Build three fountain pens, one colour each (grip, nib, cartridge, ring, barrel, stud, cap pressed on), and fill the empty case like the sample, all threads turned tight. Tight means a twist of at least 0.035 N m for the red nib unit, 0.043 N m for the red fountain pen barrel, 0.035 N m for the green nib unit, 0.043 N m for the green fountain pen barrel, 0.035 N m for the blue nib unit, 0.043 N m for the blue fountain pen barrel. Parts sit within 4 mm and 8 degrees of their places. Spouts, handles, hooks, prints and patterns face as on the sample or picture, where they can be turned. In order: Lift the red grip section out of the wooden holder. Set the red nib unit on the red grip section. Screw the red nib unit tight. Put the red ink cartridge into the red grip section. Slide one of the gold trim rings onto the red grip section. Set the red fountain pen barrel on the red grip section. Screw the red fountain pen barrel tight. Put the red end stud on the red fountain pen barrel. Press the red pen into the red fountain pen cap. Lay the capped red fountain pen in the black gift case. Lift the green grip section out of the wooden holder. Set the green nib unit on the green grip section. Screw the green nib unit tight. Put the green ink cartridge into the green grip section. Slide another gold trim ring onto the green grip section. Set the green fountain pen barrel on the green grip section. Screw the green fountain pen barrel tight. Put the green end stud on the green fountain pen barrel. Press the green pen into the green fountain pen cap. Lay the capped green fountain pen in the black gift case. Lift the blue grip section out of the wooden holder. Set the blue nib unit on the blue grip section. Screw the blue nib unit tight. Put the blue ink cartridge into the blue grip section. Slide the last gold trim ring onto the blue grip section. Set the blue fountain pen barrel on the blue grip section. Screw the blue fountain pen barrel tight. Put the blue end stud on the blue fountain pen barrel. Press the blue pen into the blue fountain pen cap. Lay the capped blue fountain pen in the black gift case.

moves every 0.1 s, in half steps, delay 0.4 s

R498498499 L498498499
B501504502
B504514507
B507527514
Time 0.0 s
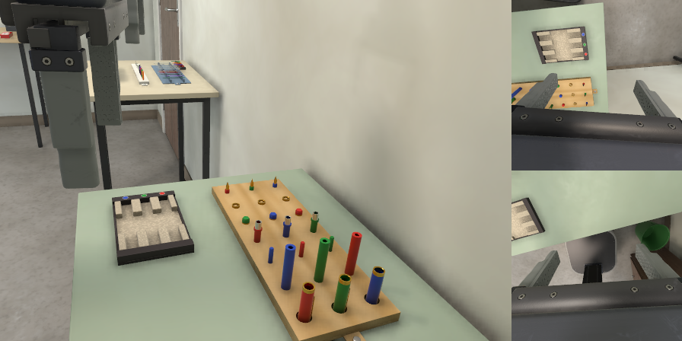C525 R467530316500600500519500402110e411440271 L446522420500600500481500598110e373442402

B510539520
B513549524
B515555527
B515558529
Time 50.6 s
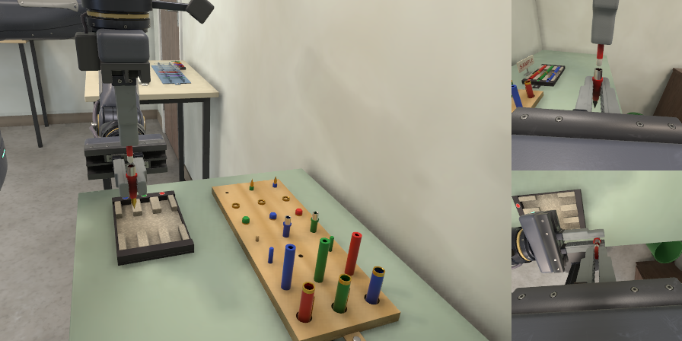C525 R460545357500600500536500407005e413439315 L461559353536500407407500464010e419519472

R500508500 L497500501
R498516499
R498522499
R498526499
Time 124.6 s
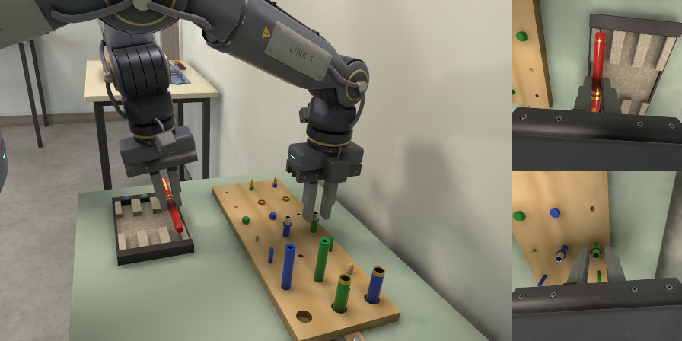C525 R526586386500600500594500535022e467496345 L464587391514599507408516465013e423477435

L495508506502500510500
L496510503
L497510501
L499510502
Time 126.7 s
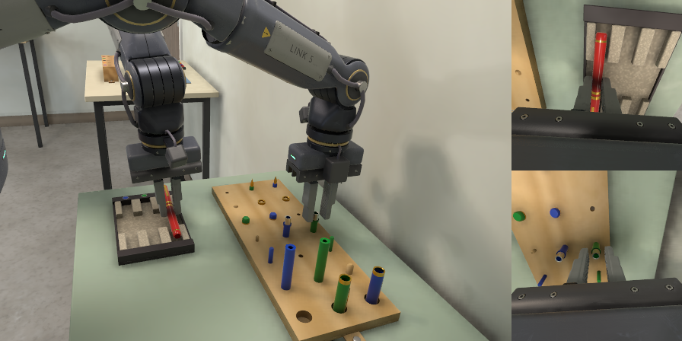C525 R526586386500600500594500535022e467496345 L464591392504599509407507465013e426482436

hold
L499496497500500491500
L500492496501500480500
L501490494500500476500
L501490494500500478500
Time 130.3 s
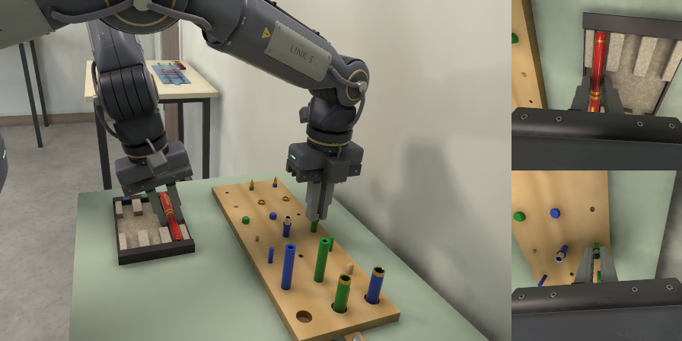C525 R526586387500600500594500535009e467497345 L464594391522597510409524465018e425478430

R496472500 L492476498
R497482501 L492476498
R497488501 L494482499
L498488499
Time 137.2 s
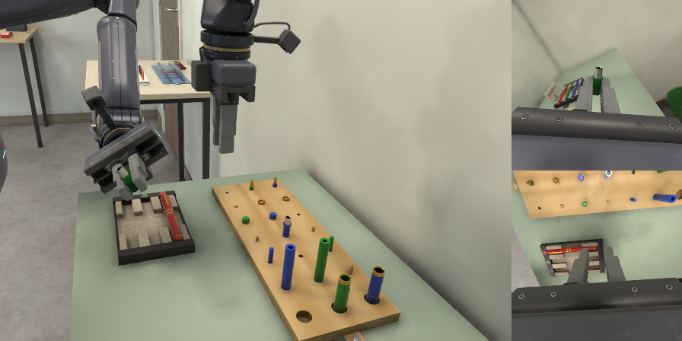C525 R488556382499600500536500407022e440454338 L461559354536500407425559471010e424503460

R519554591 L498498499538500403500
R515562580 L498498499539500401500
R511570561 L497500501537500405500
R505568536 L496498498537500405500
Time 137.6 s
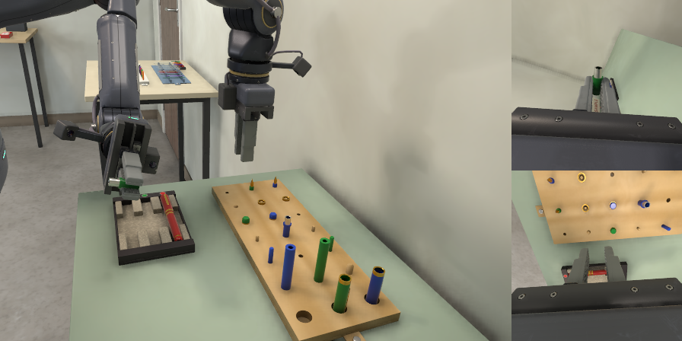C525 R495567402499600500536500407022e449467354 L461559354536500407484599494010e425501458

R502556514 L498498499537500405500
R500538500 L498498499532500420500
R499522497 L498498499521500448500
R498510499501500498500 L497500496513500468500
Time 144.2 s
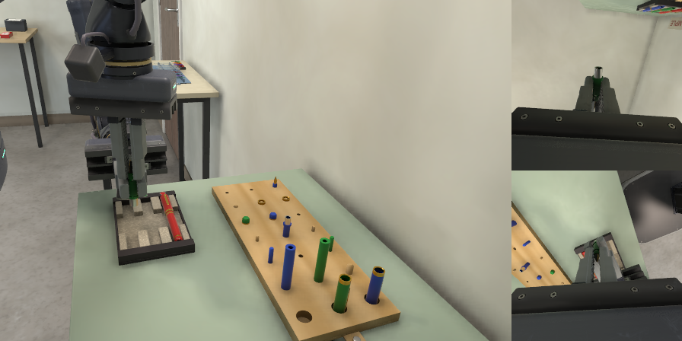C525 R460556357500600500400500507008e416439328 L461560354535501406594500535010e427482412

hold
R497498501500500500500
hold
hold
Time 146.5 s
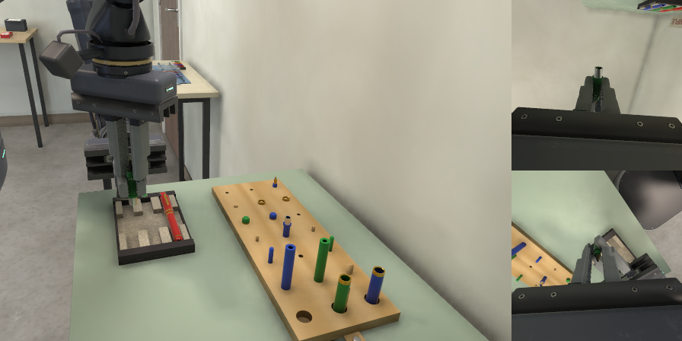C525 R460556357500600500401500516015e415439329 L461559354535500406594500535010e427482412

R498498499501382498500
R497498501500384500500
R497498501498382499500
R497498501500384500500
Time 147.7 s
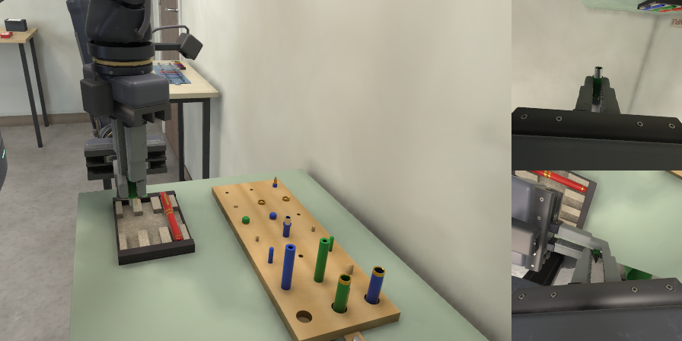C525 R460556357500600500581500441015e422442316 L461559354535500406594500535010e427482412

R498498499498382499500
R497498501500384500500
R497498501500384500500
R497498501500382500500
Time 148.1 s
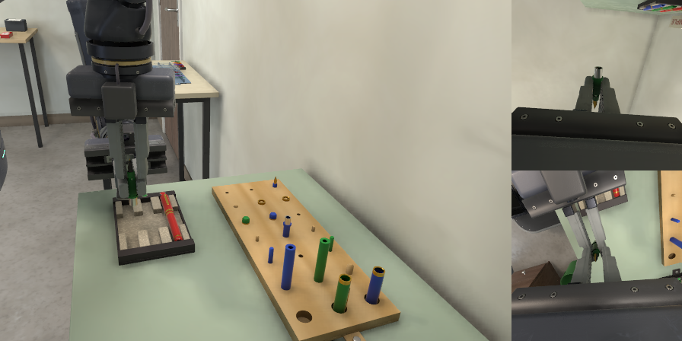C525 R460556357500600501597500525015e423444312 L461559354535500406594500535010e427482412

R497498501500380500500
R497498501500384500500
R497498501500384500500
R497498501500412500500
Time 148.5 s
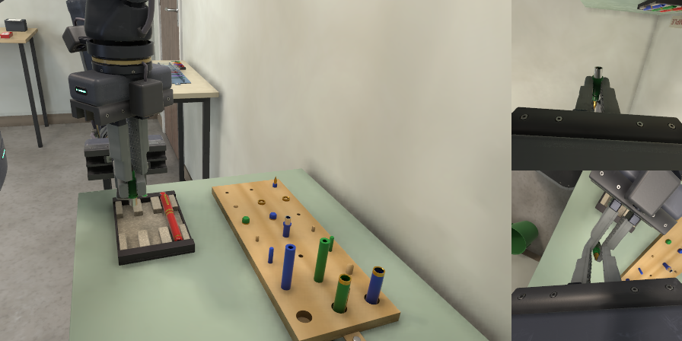C525 R460556357500600500542500591015e425445309 L461559354535500406594500535010e427482412

R497498501500460500500
hold
hold
R499498502500500500494
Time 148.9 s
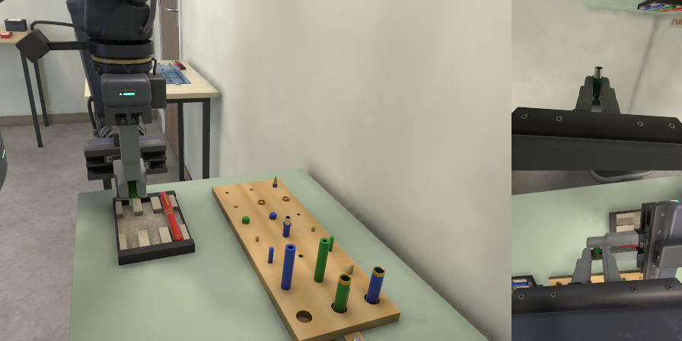C525 R460556357500600500455500590015e427447306 L461559354535500406594500535010e427482412

hold
R497498501500500500494
hold
R497498501501500498497
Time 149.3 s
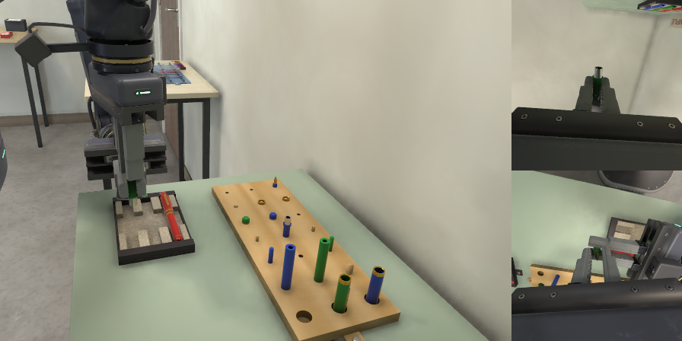C525 R460556357500600500440500580015e427448305 L461559354535500406594500535010e427482412

hold
R498500499500500500497
R498500499500500500497
R498498499500500500497
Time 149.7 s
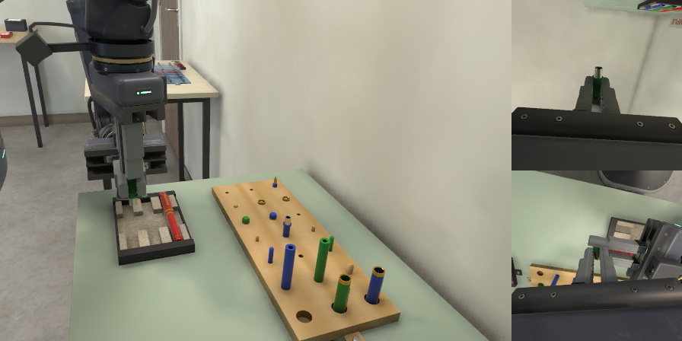C525 R460555357500600500440500580009e427448305 L461559354535500406594500535010e427482412

hold
R497498501500512500500
R497500501500554500497
R497500501500596500500
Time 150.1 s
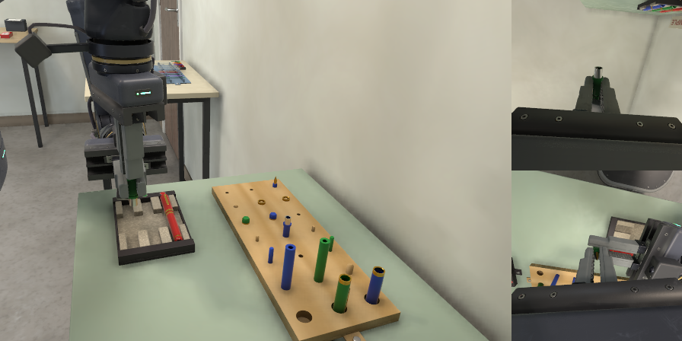C525 R460556357500600500440500580008e427448305 L461559353535500406594500535010e427482412

R497498501500614500500
R497498501500616500500
R497498501500616500500
R497500501499618502500
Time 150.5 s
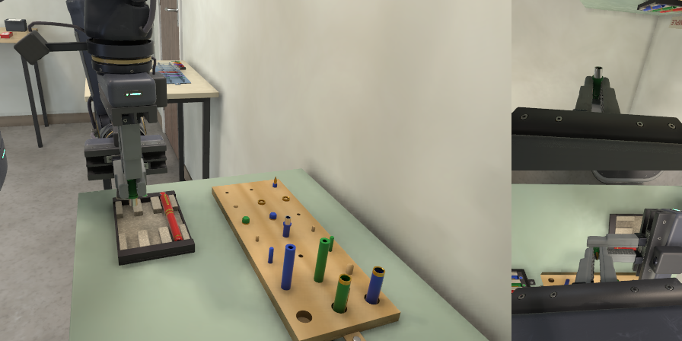C525 R460556357500600501465499594008e427447306 L461559354535500406594500535010e427482412

R497500501499616502500
R497498501500620500500
R497498501500616500500
R499500502500616500500
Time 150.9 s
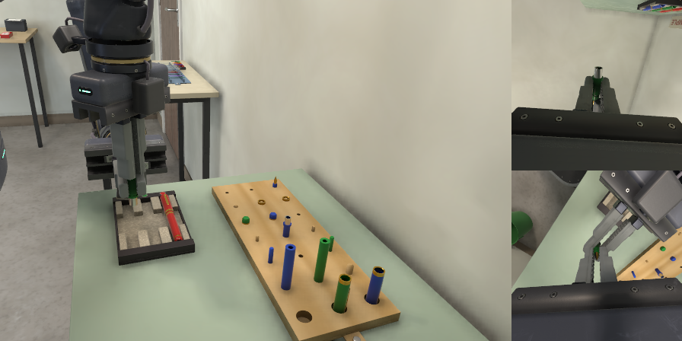C525 R460556357500600500550500587008e425445309 L461559354535500406594500535010e427482412

R499500502500618500500
R499498502500618500500
R499498502500616500500
R499500502500616500500
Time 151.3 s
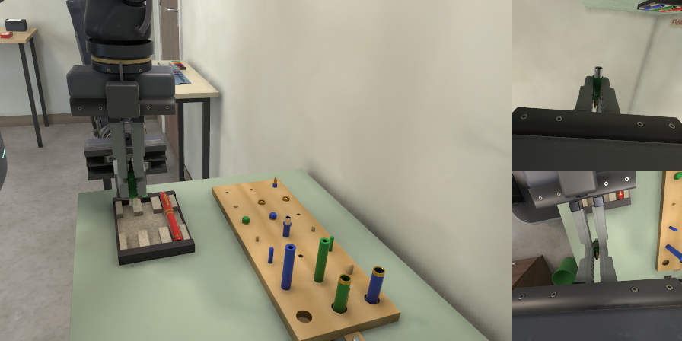C525 R460556357500600500599500515008e423444312 L461559354535500406594500535010e427482412

R499500502500618500500
R499500502500618500500
R499500502500620500500
R500500500500618500500
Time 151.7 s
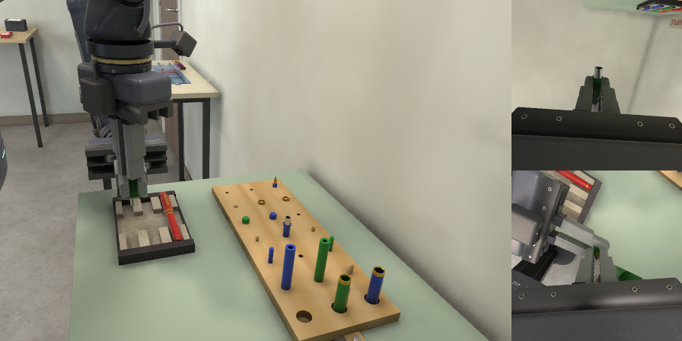C525 R459556357500600500574500433008e421442315 L461559354536500407593500536010e427482412

R500500500500618500500
R500500500498616499500
R500500500499618497500
R500500500501618498500
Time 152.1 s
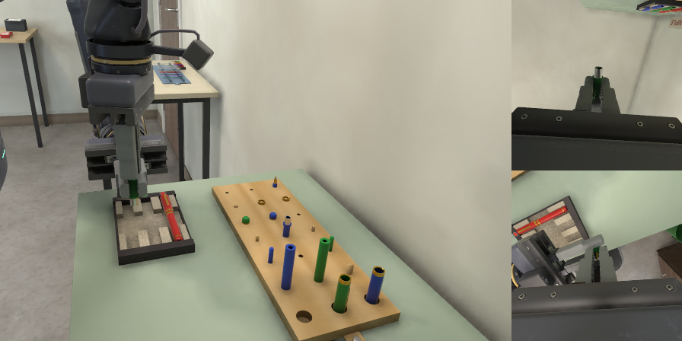C525 R459556357499600500493500400008e420441319 L461559354535500406594500535010e427482412

R500500500500618500500
R500500500500618500500
R500500500498620499500
R498500499498604499500
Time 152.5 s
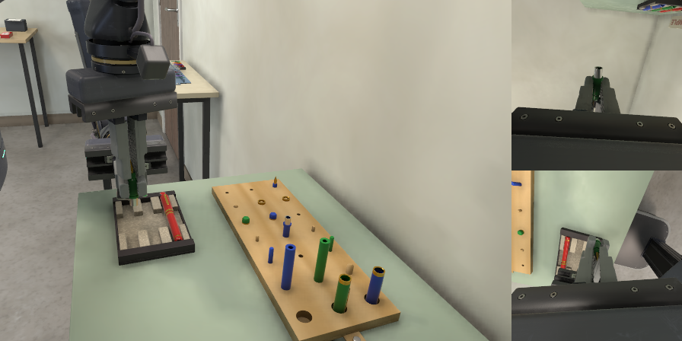C525 R459556357500600500419500442008e418440323 L461559354535500406594500535010e427482412

R498500499500562500500
R498500499500520500500
hold
hold
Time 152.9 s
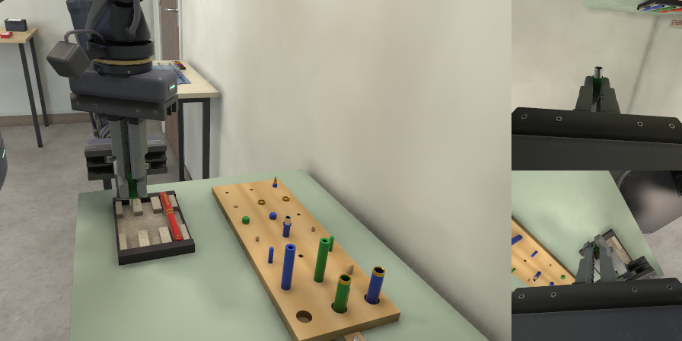C525 R460556357500600500404500527008e415439328 L461559353535500406594500535010e427482412

R498500499500498500507
hold
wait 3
R497498501
R497498501500488500500
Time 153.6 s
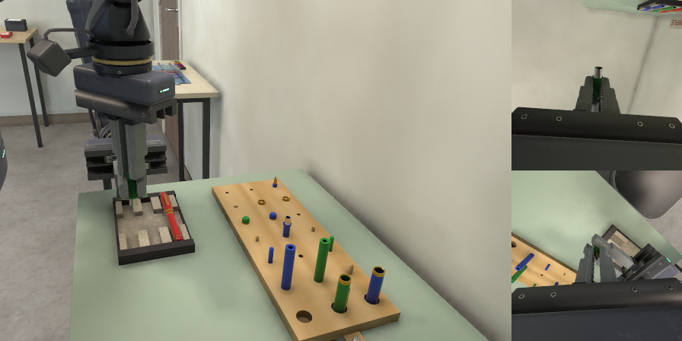C525 R460556357500600500410500543008e414439330 L461559353535500406594500535010e427482412

R497498501500446500500
R497498501500404500500
R498498499501386498500
R498498499501384498500
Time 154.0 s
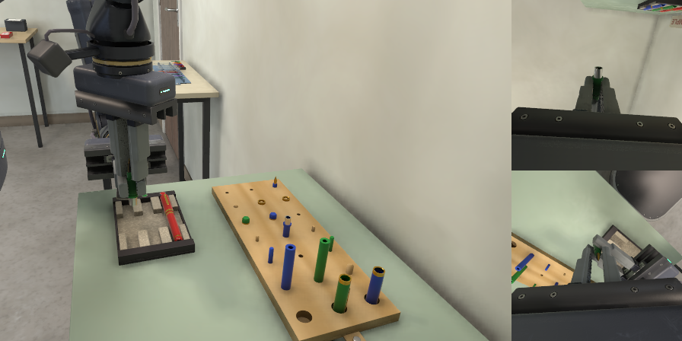C525 R460556357500600500410500543015e415439330 L461559354535500406594500535010e427482412

R497498501500384500500
R497500501498384499500
R497500501500382500500
R497498501500382500500
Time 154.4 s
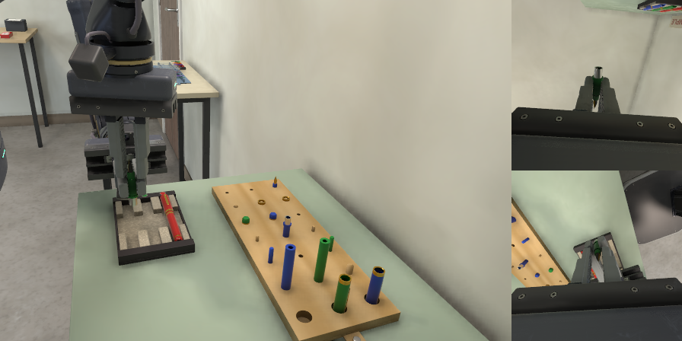C525 R460556357500600500401500483015e416439326 L461559354535500406594500535010e427482412

R497498501500384500500
R497498501500384500500
R498498499500380500500
R498498499500382500500
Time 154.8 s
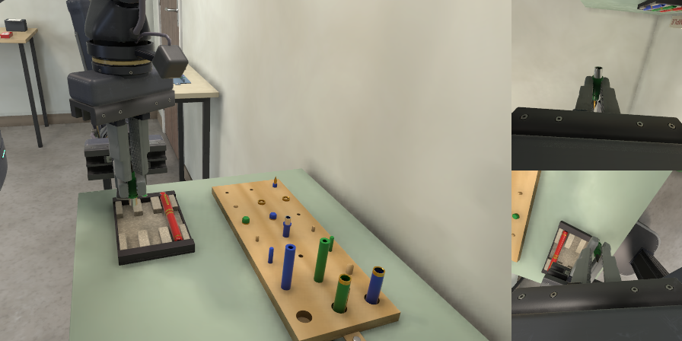C525 R460556357500600500451500413015e419440322 L461559354535500406594500535010e427482412

R497500501500384500500
R497500501501382498500
R497498501501382498500
R497498501500382500500
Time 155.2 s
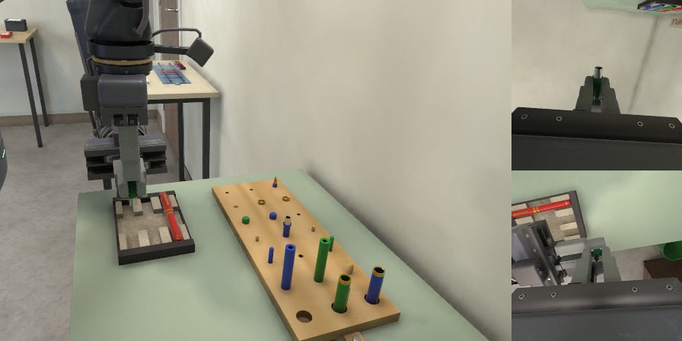C525 R460556357500600500537500407015e421442318 L461559354535500406594500535010e427482412

R497498501500384500500
R497500501500384500500
R497498501498384499500
R499498502501382498500
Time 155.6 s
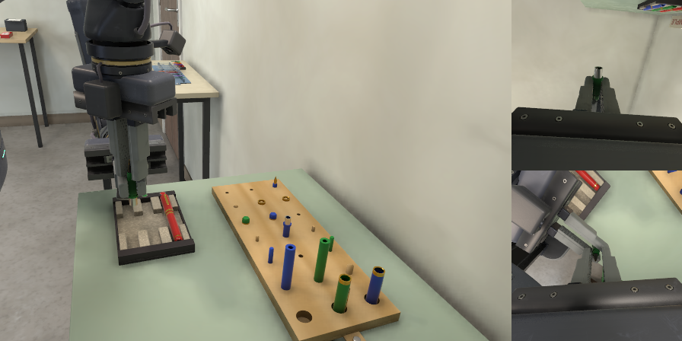C525 R460556357500600500596500471015e422443314 L461559354535500406594500535010e427482412

R497498501500380500500
R498500499500382500500
R497498501500384500500
R497498501501384498500
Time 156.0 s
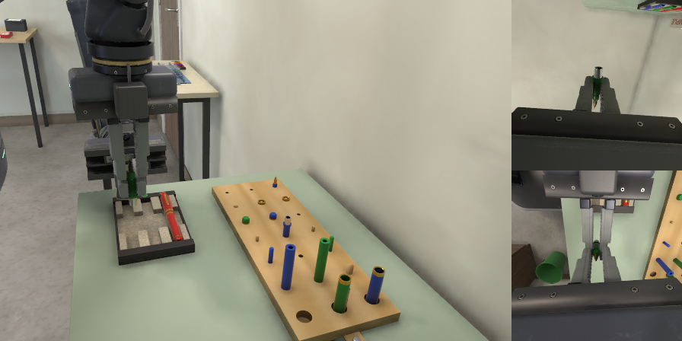C525 R460556357500600500583500555015e424444311 L461559354535500406594500535010e427482412

R497498501500382500500
R497500501500394500500
R497500501500438500500
R497498501
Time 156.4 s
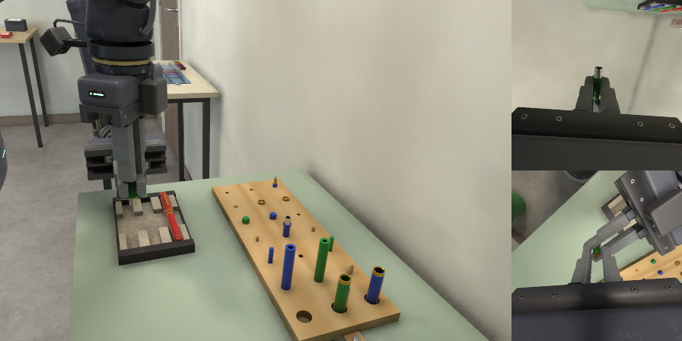C525 R460556357500600500509500600015e426446308 L461559354535500406594500535010e427482412

hold
hold
hold
R497498501500500500494
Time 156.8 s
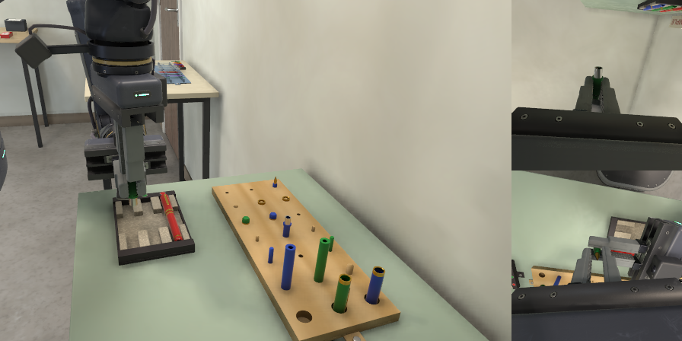C525 R460556357500600500441500581015e428448305 L461559354535500406594500535010e427482412

hold
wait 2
R497500501501500498496
hold
R498498499500500500497
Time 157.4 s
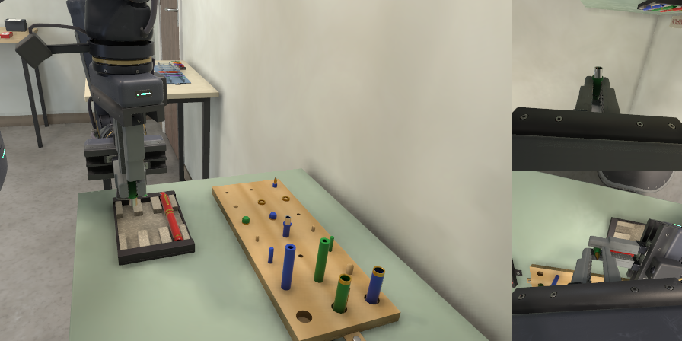C525 R460556357500600500440500580015e427448305 L461559354535500406594500535010e427482412

R498498499500530500500
R499500502500578500500
R497500501500610500500
R497498501500620500500
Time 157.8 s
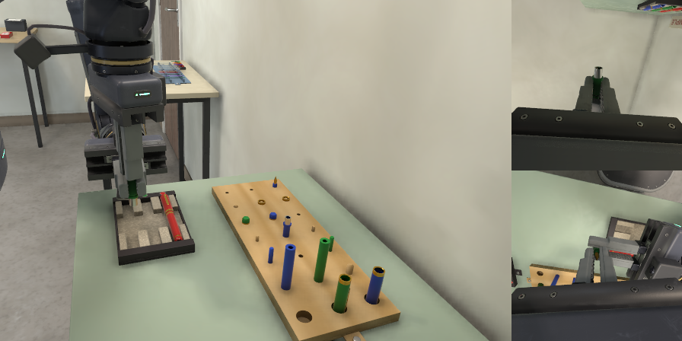C525 R460556357500600500440500580008e427448305 L461559354535500406594500535010e427482412

R497498501500618500500
R497500501500616500500
R499500502500616500500
R497498501500616500500
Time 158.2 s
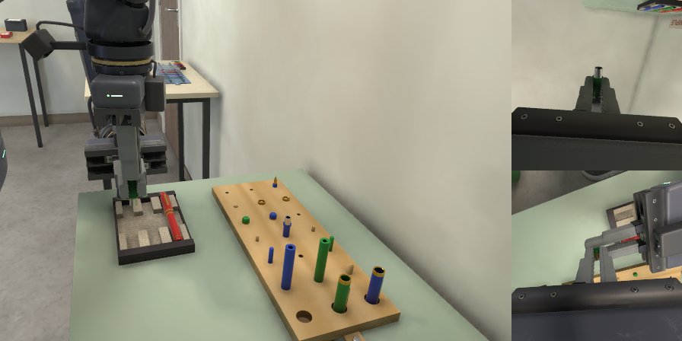C525 R460556357500600500498500600008e426446307 L461559354535500406594500535010e427482412

R499498502500616500500
R499500502500616500500
R499500502500618500500
R497500501500618500500
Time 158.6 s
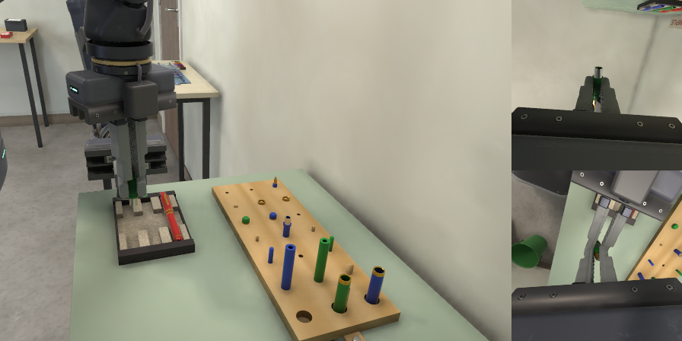C525 R460556357500600500576500564008e424445310 L461559354535500406594500535010e427482412

R499498502500616500500
R499498502500616500500
R499500502500618500500
R499500502500620500500
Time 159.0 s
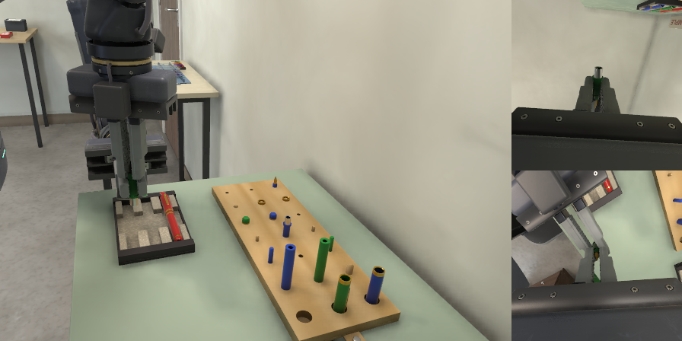C525 R460556357500600500598500481008e423443314 L461559354535500406594500535010e427482412

R499500502500618500500
R500500500501618498500
R500500500501620498500
R500500500500618500500
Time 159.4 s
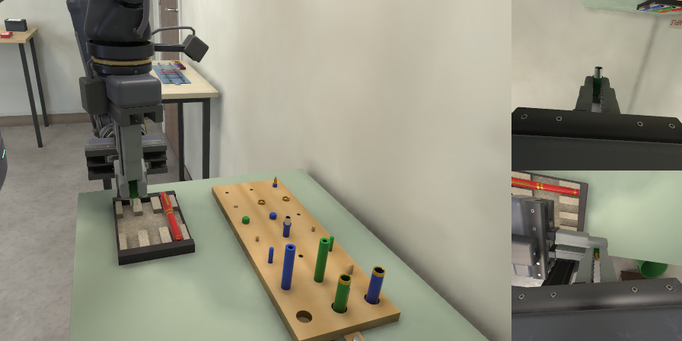C525 R459556357500600500548500412008e421442317 L461559354535500406594500535010e427482412

R499500502500618500500
R500500500500616500500
R500500500500616500500
R500500500498618499500
